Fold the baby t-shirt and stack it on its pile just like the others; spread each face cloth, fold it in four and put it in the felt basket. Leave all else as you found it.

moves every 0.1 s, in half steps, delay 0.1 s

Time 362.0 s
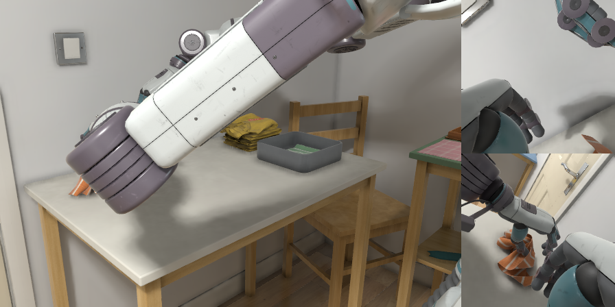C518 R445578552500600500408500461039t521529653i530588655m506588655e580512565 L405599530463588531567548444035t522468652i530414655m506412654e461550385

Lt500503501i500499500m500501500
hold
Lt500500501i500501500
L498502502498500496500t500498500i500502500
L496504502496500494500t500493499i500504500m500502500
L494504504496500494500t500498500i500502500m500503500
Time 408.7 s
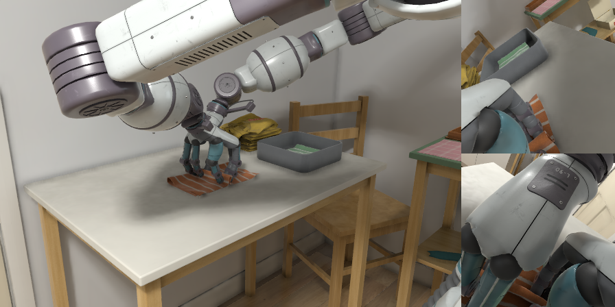C518 R478609537500600500426500433007t522548650i530573653m506577653e595505571 L493609522500600500425500433008t522453651i530426653m506423653e447522403

R500508502i500496499m500497499 Lt501493498i500505499m500503499
Rt500504499 Lt501495499
Ri500496500m500498500 Lm500502500
R502510502t500504499m500498500 L500508498t500498500i500502500
Lt500499500i500501500
Rt500502500i500497500 Lt500501501
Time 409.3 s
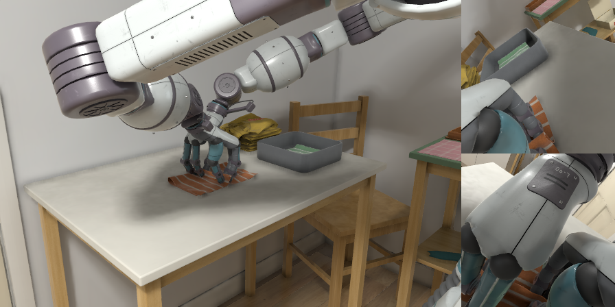C518 R478609537500600500426500433002t522550650i530571653m506573653e595505571 L493610522500600501425500433003t522451651i530429653m506426653e447522403

R502510504t500504499i500497499m500498500 L498510500
Lt500502501i500500501
Rt501507498i500495498m500497500 Lt500497499i500502500m500501500
L498510498t501492497i500506498m500503499
Ri500494499 L498508498t501490497i500507498m500504499
R502508502t501507498
hold
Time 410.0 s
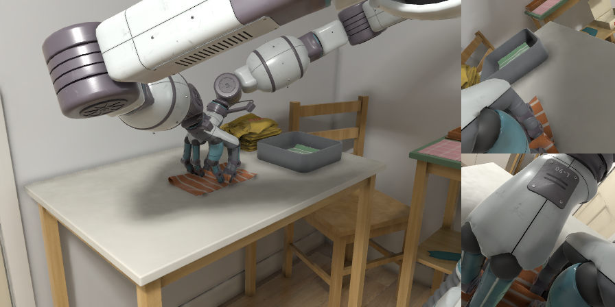C518 R478609537500600500426500433000t522550651i530571653m506572653e595505571 L493609522500600501425500433001t522450651i530429653m506428653e447522403

Rt501508497i500493498m500498499 Lt501490497
Rm500497499 Li499508498m500503500
hold
Lm500503499
Lt501488496i500509497m500503499
hold
hold
Lm500503499
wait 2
R502506504 L498506498
R502504504 L498504498
R500498502 L498498500
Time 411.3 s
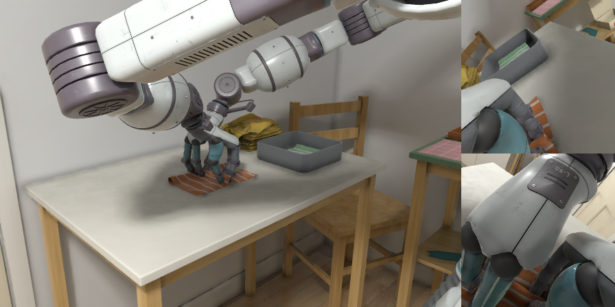C518 R478609537500600500426500433000t522550651i530570653m506570653e595505571 L493609522500600500425500433000t521450652i530430654m506430653e447522403

R500492502i499493498 L500492500
R500486502 L500486500
R500484500t501509498 L500482498
R500482498 L500482498
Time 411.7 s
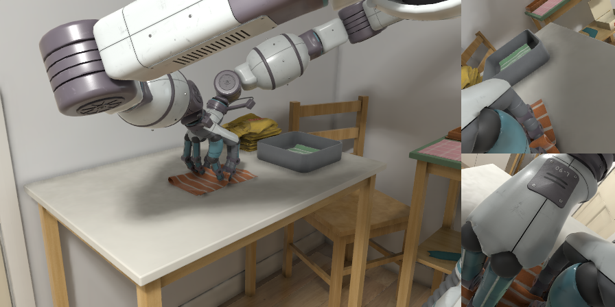C518 R478607537500600500426500433000t522550651i530570654m506570653e595503572 L493606522500600500425500433000t521450652i530430654m506430653e446521402

R500482500 L502482500
R502480502t501510496i500492497m500497499 L502480500
R502478502 L502476500
R502472502i500491497e506478506 L504472502
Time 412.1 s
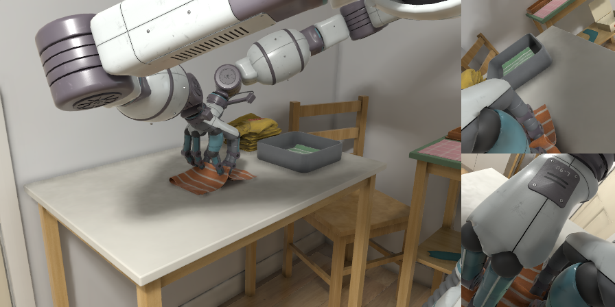C518 R478602538500600500426500433000t522551651i530571654m506569653e597501573 L493602522500600500425500433000t521450652i530430654m506430653e445519402

R504468500t501510497e506474506 L504468502
R506466502 L506466500
R506464502500500500500 L508464502e492476502
R508462502 L508462502
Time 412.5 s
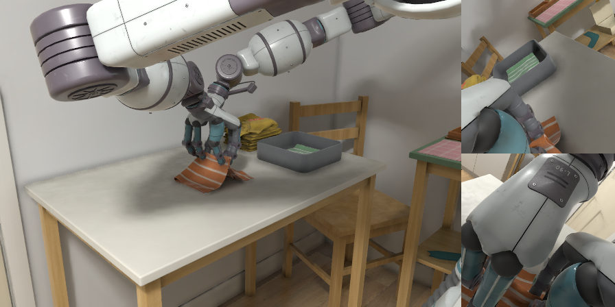C518 R479594538500600500426500433000t523551651i530570654m506569653e599496574 L494594522500600500425500433000t521450652i530430654m506430653e444515402

R508458506 L508458504
R510458506 L510458504
R512460504 L512460504
R512460504e516474506 L512460504
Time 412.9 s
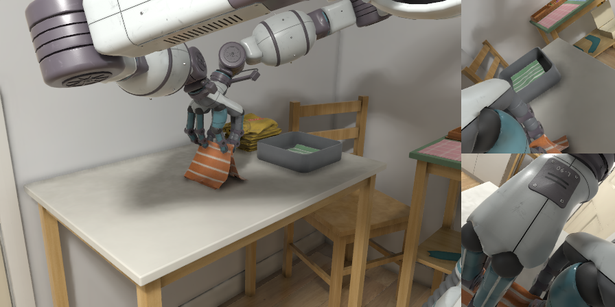C518 R482585539500600500425500433000t523551652i530570654m506569652e603491576 L496585523500600500425500433000t521450652i530430654m506430653e443511403

R510462504e514474506 L512462504
R512464506e516478506 L512464506
R514470506 L514468506
R514472508 L514470508e498480512
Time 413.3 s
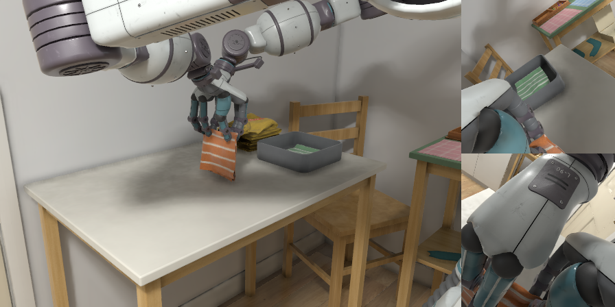C518 R484577540500600500425500433000t523551652i530570654m506569652e606486577 L498577524500600500425500433000t521450652i530430654m506430653e442507404

R514476508 L516476508
R516478510 L518480508
R522482512 L524482510
R528482515 L530482515
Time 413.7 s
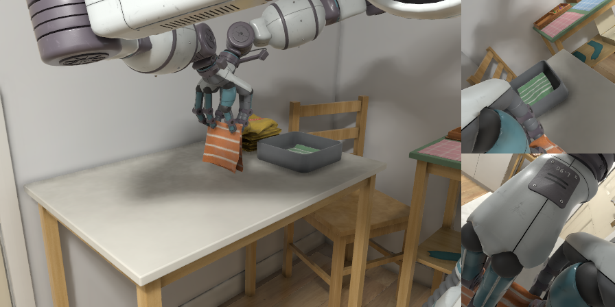C518 R488573542500600500425500433000t523551652i530570654m506569652e611484577 L502573526500600500425500433000t521450652i530430654m506430653e442504407

R534484519 L536482519
R542486523 L542484521
R546486525500498500500e546488503 L546484523500498500500e509488538
R551486527 L550484525
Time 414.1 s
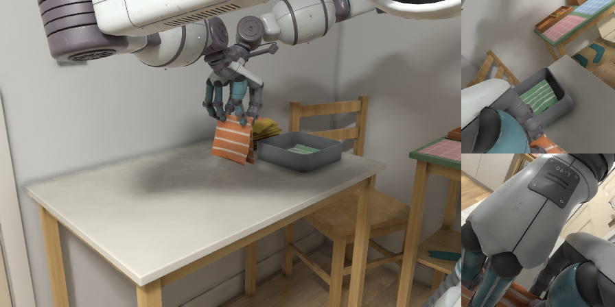C518 R496569546500600500426500433000t523551652i530570654m506569652e621483578 L511569531500600500426500433000t521450652i530430654m506430653e443503414

R553484529t500511496 L553484529
R555486531500498498500 L553486529
R555488531 L553486529500498500500
R551488529 L553488527e517490544
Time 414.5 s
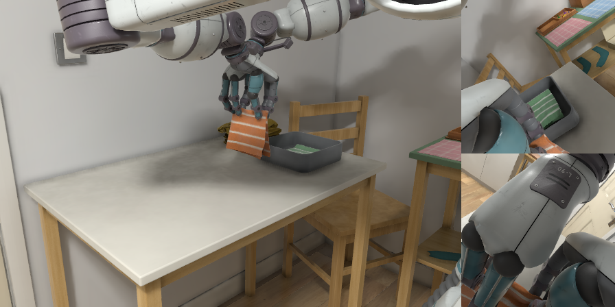C518 R508566552500600501427500432000t522551651i530570654m506569652e632481578 L522566537499600500426499432000t521450652i530430654m506430653e447502423

R549490529 L550490525e517490544
R547490527500498500500e544490495 L546490525500498500500e517494540
R542492523 L542492523e519498536
R534492521 L534492519e517496530
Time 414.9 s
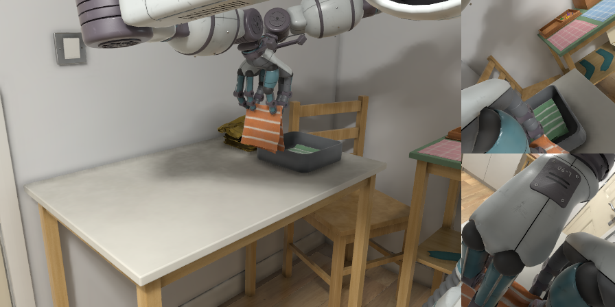C518 R518564558500600501427500431000t522551651i530570654m506569652e642480576 L532564542499600499427499431000t521450652i530430654m506430653e451500432

R528496517 L530494515e512496524
R520500512 L520498510
R512498508 L512498506
L506498502
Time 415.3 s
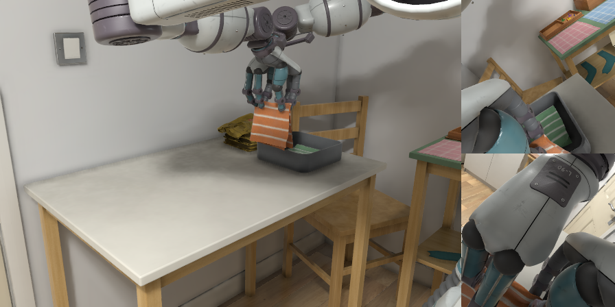C518 R522563561500600500427500431000t522551651i530571654m506569652e647480576 L536563545499600499427499431000t521450652i530430654m506430653e453499436

L502500500
R500500500 Lt502488496
hold
hold
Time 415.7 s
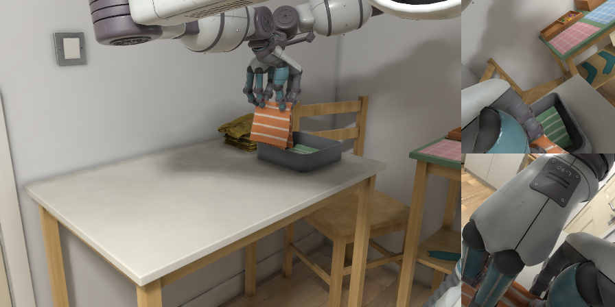C518 R523563561500600500427500431000t522551651i530571654m506569652e647480575 L537563545499600500427499431000t521450652i530430654m506430653e453499436

hold
hold
hold
hold
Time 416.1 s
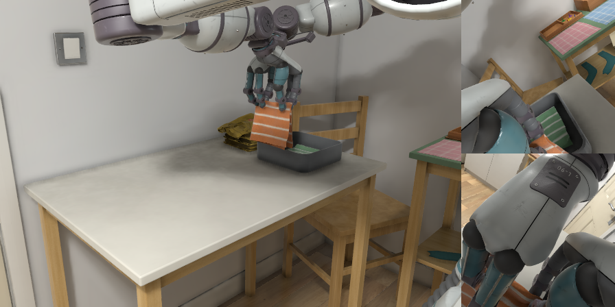C518 R523563561500600500427500431000t522551651i530571654m506569652e647480575 L537563545499600500427499431000t521450652i530430654m506430653e453499436

hold
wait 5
R496502502 L498502500
R494504502 L494504500
R488508500 L488508500
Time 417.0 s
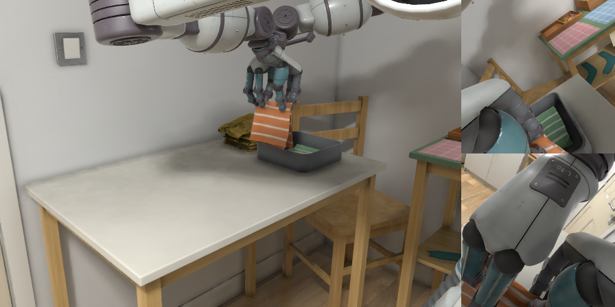C518 R522563561500600500427500431000t523551651i530571654m506569652e646480576 L536563545499600500427499431000t521450652i530430654m506430653e453500436

R482512500 L484510500
R478514502 L480514502
R476516502 L478516502
R474516502 L476518502
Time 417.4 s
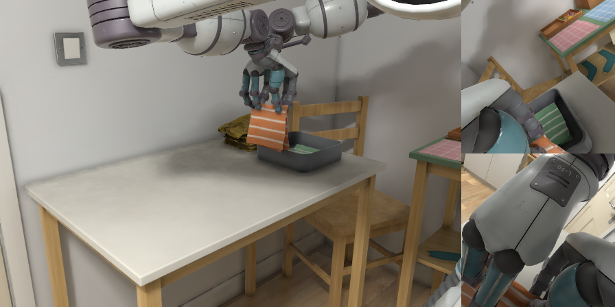C518 R518565561500600500427500431000t522551651i530571654m506569652e642481576 L533565545499600499427499431000t521450652i530430654m506430653e452501435

R474518502 L474518502
R474518502 L474518502
R476520502 L476518502
R478518502 L480518502
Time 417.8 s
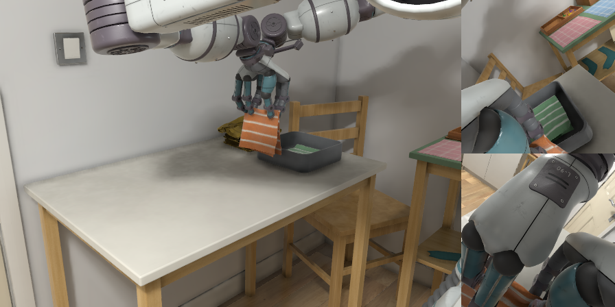C518 R513569561500600500427500431000t522551651i530571654m506569652e636483577 L527569546500600500427499431000t521450652i530430654m506430653e452504433

R482516500 L482516502
R488512500 L488512500
R492510502 L492510500
R498508502 L498508502
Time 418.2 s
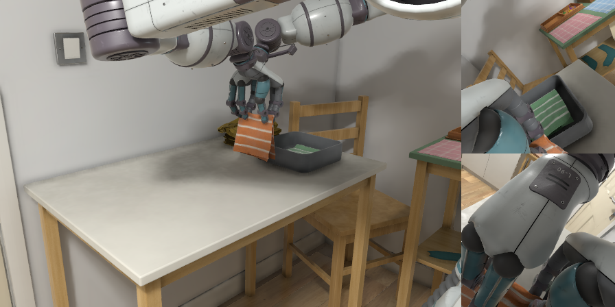C518 R510572562500600500427500431000t522551651i530571654m506569652e633485577 L524572546500600500427499431000t521450652i530430654m506430653e452506432

R506508502 L504508502
R512506504 L512506504e504496508
R516504506 L518504506
R522504508 L522502508
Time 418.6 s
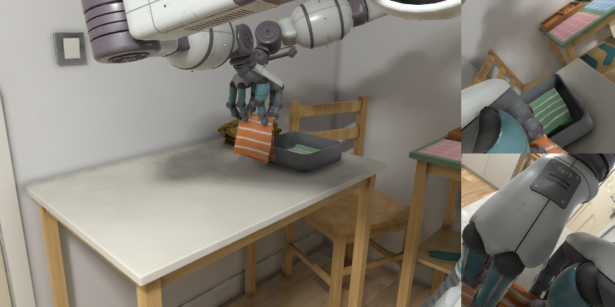C518 R511574562500600500427500431000t522551651i530570654m506569652e634485577 L525574547500600499427499431000t521450652i530430654m506430653e453505433

R526506508e518494500 L526504508
R528504509 L528504507
R528502509 L528502509
R528502511 L528502511
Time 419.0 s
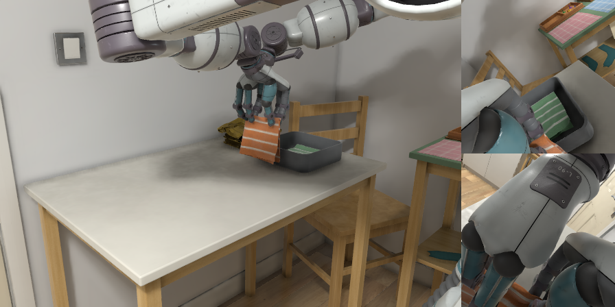C518 R516575564500600501427500431000t522551651i530571654m506569652e639484577 L531575549499600499427499431000t521450652i530430654m506430653e455507437

R528504511 L530504509
R526506510 L528506509e512498518
R524506510 L526506510
R522506510 L524506510
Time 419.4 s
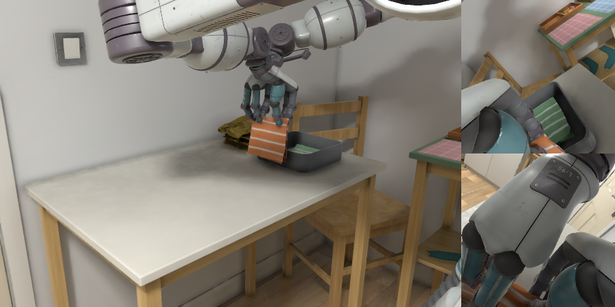C518 R522576566500600501427500431000t522551651i530570654m506569652e644484576 L537576551499600499427499431000t521450652i530430654m506430653e458506441

R522508508 L522510508
R522508510 L520508508
R522510510 L522508508
R522512510 L522510508
